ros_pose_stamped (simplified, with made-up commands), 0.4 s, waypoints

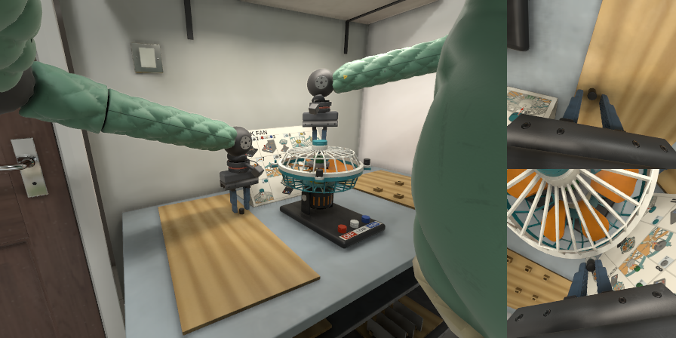R 779 -182 989, 0 0 -100, 51 86 0, 15. L 750 107 829, 0 0 -100, -25 97 0, 31. Base. Camera 66 251 1139, 93 -26 -26, -28 -96 -3
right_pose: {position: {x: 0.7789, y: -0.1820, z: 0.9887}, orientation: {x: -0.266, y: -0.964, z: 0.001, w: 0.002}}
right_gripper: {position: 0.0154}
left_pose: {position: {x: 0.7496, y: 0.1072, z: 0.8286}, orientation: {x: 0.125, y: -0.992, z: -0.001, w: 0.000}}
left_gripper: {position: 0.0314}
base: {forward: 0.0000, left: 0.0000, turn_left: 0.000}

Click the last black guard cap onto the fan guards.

right_pose: {position: {x: 0.7778, y: -0.1819, z: 0.9801}, orientation: {x: -0.266, y: -0.964, z: 0.002, w: 0.001}}
right_gripper: {position: 0.0004}
left_pose: {position: {x: 0.7496, y: 0.1074, z: 0.8229}, orientation: {x: 0.125, y: -0.992, z: 0.000, w: 0.000}}
